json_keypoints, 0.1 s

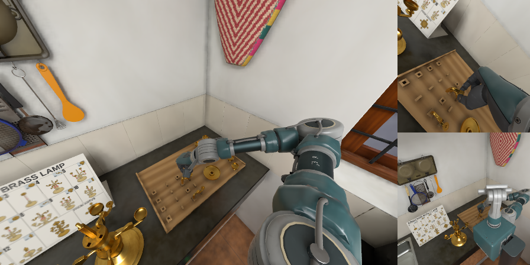R 443 -251 169, 1 0 -100, 96 28 1, 0, tips 15 34 124, 16 54 126, 7 45 63, -10 42 57, -22 41 51. Base. Head -40 38. Camera 117 -62 700, 60 -50 -62, -64 -77 0
{"arm": {"points": [442.5, -251.8, 288.9, 433.5, -254.2, 168.9, 453.0, -248.5, 169.0], "thumb": [15.0, 34.1, 123.8], "index": [16.3, 53.6, 125.7], "middle": [6.6, 45.2, 63.3], "ring": [-9.7, 41.6, 56.6], "little": [-21.7, 40.9, 51.1]}, "base": [0.0, 0.0, 0.000], "head": [-0.697, 0.661]}

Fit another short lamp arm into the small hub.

{"arm": {"points": [459.4, -200.9, 332.4, 452.0, -204.7, 212.3, 468.9, -193.8, 212.6], "thumb": [16.9, 49.0, 118.7], "index": [19.1, 36.9, 118.9], "middle": [6.6, 45.4, 62.1], "ring": [-9.8, 41.5, 56.7], "little": [-21.3, 40.8, 50.9]}, "base": [-0.2, 0.1, 0.000]}
